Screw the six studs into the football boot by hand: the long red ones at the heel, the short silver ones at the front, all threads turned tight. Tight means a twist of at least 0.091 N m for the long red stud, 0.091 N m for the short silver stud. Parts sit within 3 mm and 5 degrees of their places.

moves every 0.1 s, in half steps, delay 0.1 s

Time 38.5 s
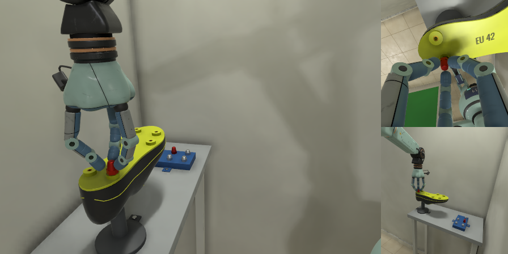C520 R468544334500600500588500547018t500483646i516506647m487510646e553463328

R500494500t500499500i501502500m498499500
Ri500502500
Rm499499500
Rm499500500
hold
R500502500
hold
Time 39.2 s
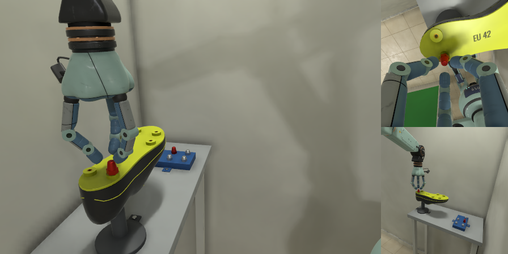C520 R468542334500600500588500547021t500481646i516509646m484510646e553463327

hold
hold
R502488514500490500500
R506478532500478500500
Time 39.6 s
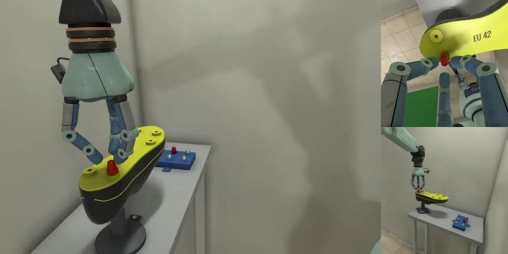C520 R468541335500600500587500550022t500481646i516509646m484510646e553463328

R511478559500458500500
R516486582500438500500
R517496596500424500500
R518502603500416500500
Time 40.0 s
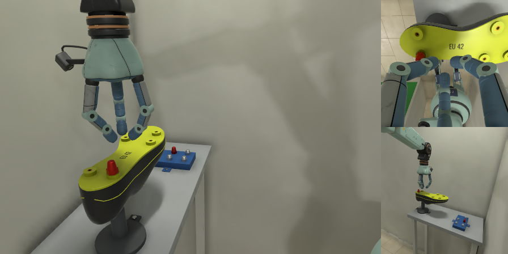C520 R471538352500600500558500581022t500481646i516509646m484510646e555463332

R520506605502414499500
R520510605502414499500
R520514605500412500500
R518518603500414500500
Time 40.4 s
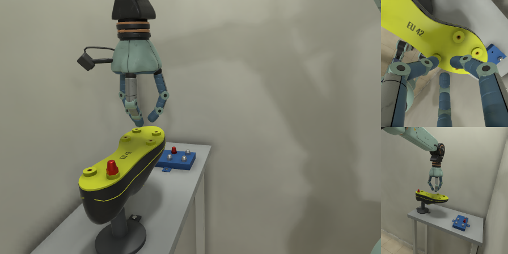C520 R475540375500600499496501600022t500481646i516509646m484510646e554465340

R520522602503414500500
R518526601503414500500
R520532599502414499500
R517538599502412499500
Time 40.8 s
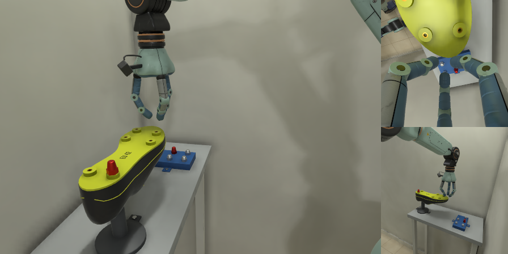C520 R479546397500600499437501577022t500481646i516509646m484510646e550470350

R516546595501412502500
R518554591501414502500
R517564583502414499500
R512572572502416499500
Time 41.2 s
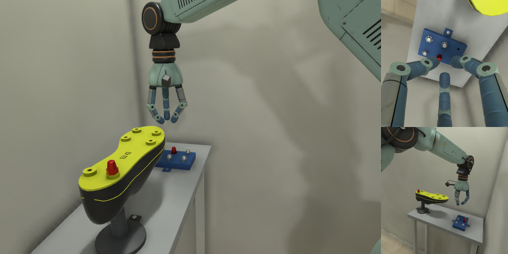C520 R483558417500600499403500523022t500481646i516509646m484510646e547478361

R508578552501422502500
R505574530501434502500
R505560515503458500500
R501542504503480500500
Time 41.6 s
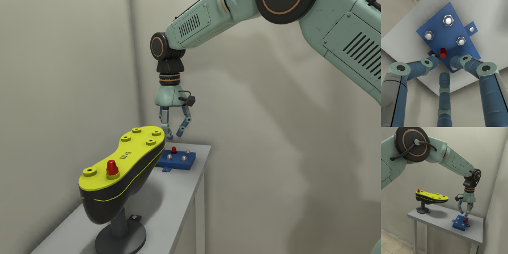C520 R484573425500600500403500476022t500481646i516509646m484510646e544485368

R500520500500492500500
R500506500500498500500
hold
hold
R500514500
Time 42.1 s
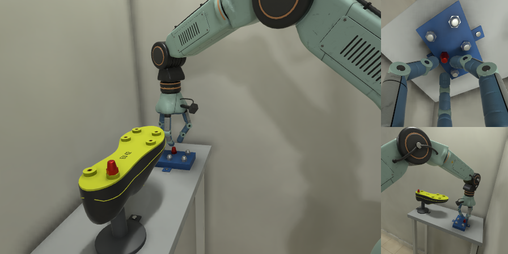C520 R484576425500600500404500472022t500481646i516509646m484510646e543485368

R500530500t500505500i496498500m503498500
R500532500
R500524500i496498500m503498500
Rt500505500i496498500m504498500
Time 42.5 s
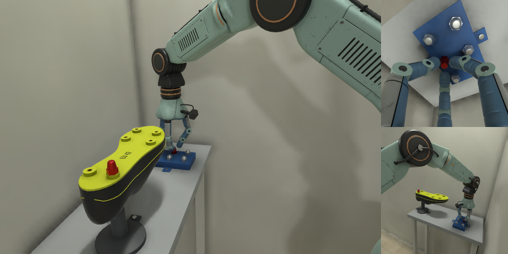C520 R484582425500600500404500472015t500485646i514508647m486508646e542487369

R500504500t500505500i496498500m504498500
Ri496498500m504498500
Rt500501499i498499499m501499499
Rt500504497i494497496m505496496
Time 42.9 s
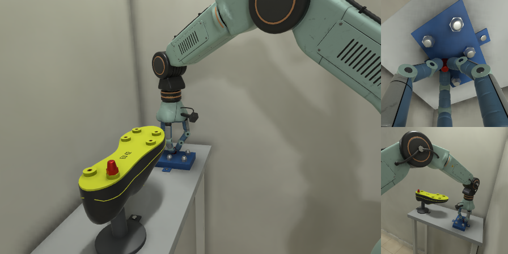C520 R484582425500600500404500472010t500488647i511506647m488507647e542487369

Rt500508495i490494493m509494494
R500500500t500508496i490495494
R500494500
R500486500500498500500t500507497i492495496
